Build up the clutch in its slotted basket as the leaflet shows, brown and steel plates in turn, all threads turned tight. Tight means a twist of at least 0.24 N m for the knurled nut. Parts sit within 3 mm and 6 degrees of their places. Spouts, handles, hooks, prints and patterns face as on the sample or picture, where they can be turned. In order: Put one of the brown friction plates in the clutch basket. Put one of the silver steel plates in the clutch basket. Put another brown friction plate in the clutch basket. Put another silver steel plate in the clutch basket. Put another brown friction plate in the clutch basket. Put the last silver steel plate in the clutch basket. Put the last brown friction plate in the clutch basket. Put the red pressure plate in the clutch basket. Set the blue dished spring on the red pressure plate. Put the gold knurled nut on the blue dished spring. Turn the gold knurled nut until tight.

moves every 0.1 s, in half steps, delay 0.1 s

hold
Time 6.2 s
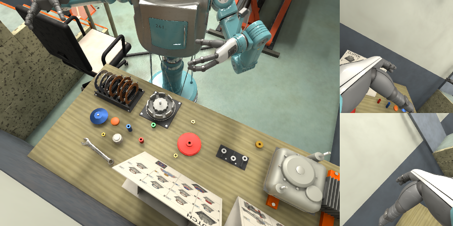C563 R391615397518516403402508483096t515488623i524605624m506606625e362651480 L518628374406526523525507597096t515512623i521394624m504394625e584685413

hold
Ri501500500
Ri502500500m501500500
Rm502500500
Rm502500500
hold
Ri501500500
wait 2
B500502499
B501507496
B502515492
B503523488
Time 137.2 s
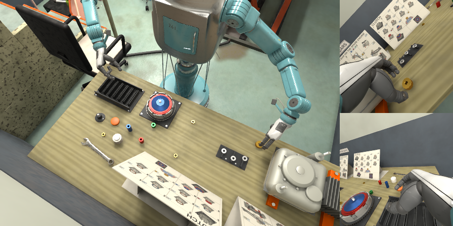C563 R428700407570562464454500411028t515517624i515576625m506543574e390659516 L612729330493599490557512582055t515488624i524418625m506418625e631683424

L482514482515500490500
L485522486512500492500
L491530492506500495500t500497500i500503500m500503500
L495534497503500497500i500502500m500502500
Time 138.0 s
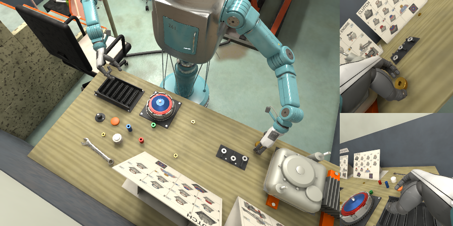C563 R428700407570562464454500411028t515517624i515576625m506543574e390659516 L609739327500600500557500582047t515483624i523421625m506422625e628682415

L500508500
hold
Lm500499500
Lt500495500i500505500m500505500
L501504502
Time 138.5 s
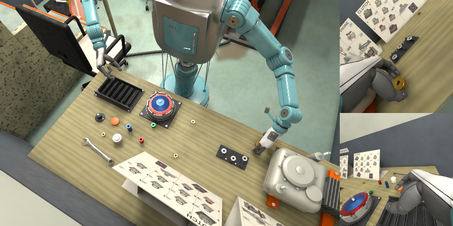C563 R428700407570562464454500411028t515517624i515576625m506543574e390659516 L609741326500600500557500582049t515485624i523421625m506422625e627683415

Li500505500
Lt500502500i500505500m500505500
Li500505500m500505500
Li500505500m500505500
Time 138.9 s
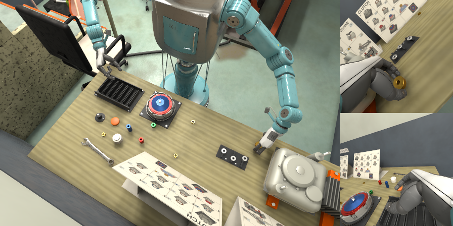C563 R428700407570562464454500411028t515517624i515576625m506543574e390659516 L609741326500600500557500582040t515483624i524426626m506428625e627683415

Li500506500m500505500
Li500506500m500505500
Li500506500m500505500
L501506502i500507499m500505500
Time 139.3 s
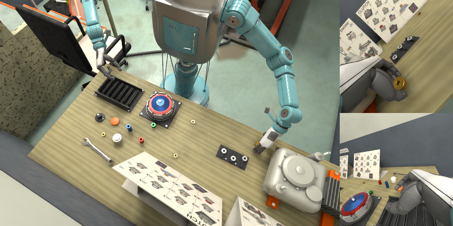C563 R428700407570562464454500411028t515517624i515576625m506543574e390659516 L609741326500600500557500582037t515484624i524431626m506434625e627683415

Li500507499m500505500
Li500507500m500499500
hold
Lt500494500i499500500m500502500
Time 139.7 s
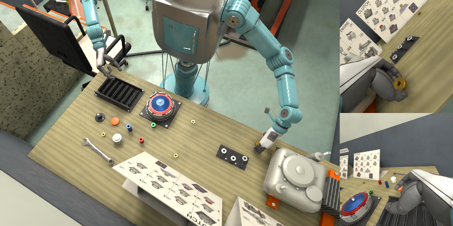C563 R428700407570562464454500411028t515517624i515576625m506543574e390659516 L609741326500600500557500582034t515486624i524437626m506437625e627683415

Lt501488499i499503498m500506498
Lt501482497i499506497m500508497
Lt501483497i499508497m499508497
Lt501482497i499509498m499509497
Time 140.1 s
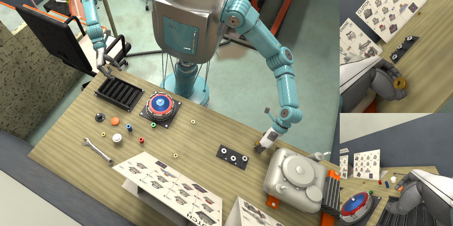C563 R428700407570562464454500411028t515517624i515576625m506543574e390659516 L609741326500600500557500582030t515483624i524437625m507438625e627683415

Lt501483497
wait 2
L501500502
L501492502
L500476500
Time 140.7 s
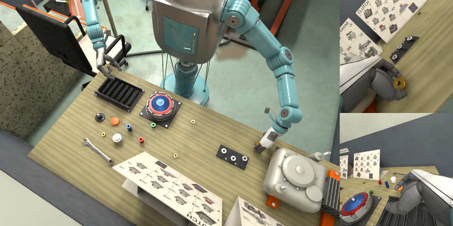C563 R428700407570562464454500411028t515517624i515576625m506543574e390659516 L609741326500600500557500582030t515483624i524438625m506439625e627683415

L497456500t500487498i499506498m500506498
L494440502
L487432506
L471434512500502500500t501485498i498507498m500507497
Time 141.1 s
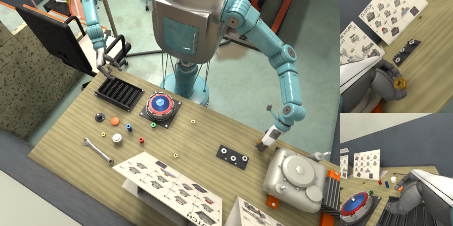C563 R428700407570562464454500411028t515517624i515576625m506543574e390659516 L608733327500600500557500582030t515483624i524437625m506438626e630679416

L453442519500504500500t501483497i498508497m500508496
L437450528500506500500t501482497
L425456532500506500500
L419458535501506502500m499508497
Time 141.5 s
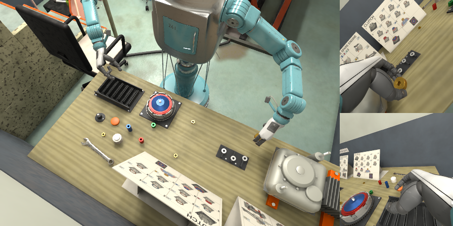C563 R428700407570562464454500411028t515517624i515576625m506543574e390659516 L599720330501600500559500581030t515483624i523438625m507438625e633676418

L419458535501506502500
L419460535501506502500
L418462533500506500500e501478483
L416468535500506500500e500476479
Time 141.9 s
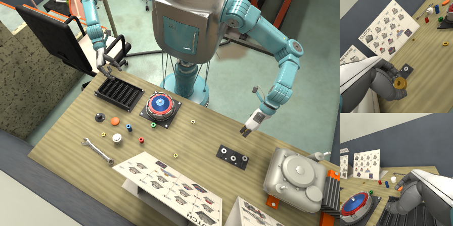C563 R428700407570562464454500411028t515517624i515576625m506543574e390659516 L582712338500600500562500578030t515483624i523437625m506438625e633674417

L415472536501506502500e498472473
L413480537501506502500e495470467
L413484537498506501500e489470462
L412490538501506502500e480492462
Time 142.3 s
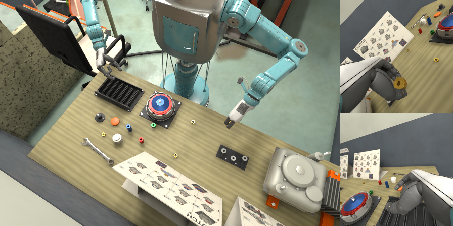C563 R428700407570562464454500411028t515517624i515576625m506543574e390659516 L564706345501600500566499575030t515483624i523437625m506438625e633667411

L412490538501506502500e462526459
L411490537501508502500e446554459
L408490537498508501500
L409490538498508501500
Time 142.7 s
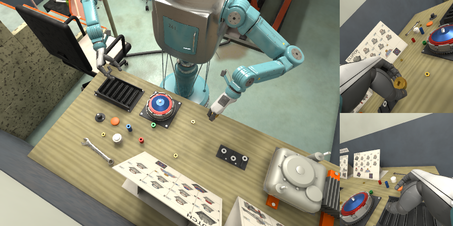C563 R428700407570562464454500411028t515517624i515576625m506543574e390659516 L546704353500600501569499573030t515483624i523437625m506438625e625671402

L412490538501506502500
L412494536501506502500
L411500537500506500500
L412508538500506500500
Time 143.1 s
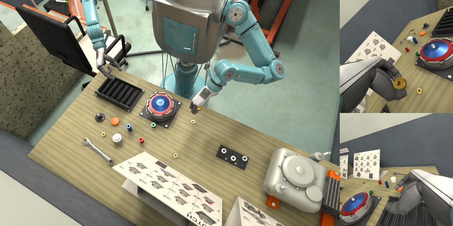C563 R428700407570562464454500411028t515517624i515576625m506543574e390659516 L526702360500600500572500569030t515483624i523437625m506438625e609682394

L413516537500506500500
L415522536500506500500
L413524537500508503500
L415526539500508503500
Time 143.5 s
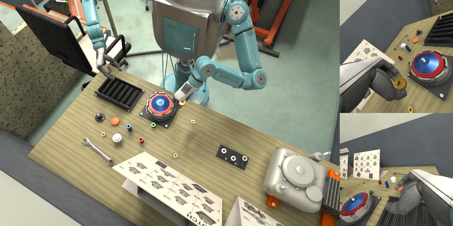C563 R428700407570562464454500411028t515517624i515576625m506543574e390659516 L508705368501600500575499566030t515482624i523437625m506438625e591690389

L416524537500506500500
L424522534500506500500
L436518526
L457512518
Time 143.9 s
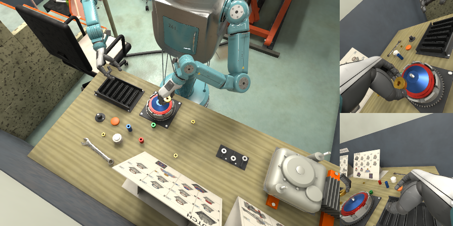C563 R428700407570562464454500411028t515517624i515576625m506543574e390659516 L490711376500600500578500562030t515482624i523437625m506438625e575695390

L475508511500502500500
L488504505
L494500502
L498500501
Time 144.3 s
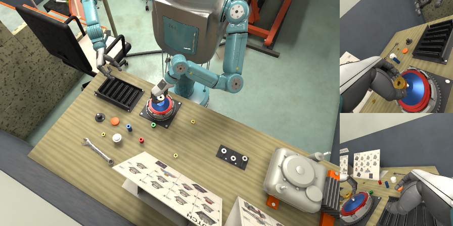C563 R428700407570562464454500411028t515517624i515576625m506543574e390659516 L484713378500600500579500561030t515483624i523437625m506438625e569696390

hold
hold
L500498500
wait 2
L499502498
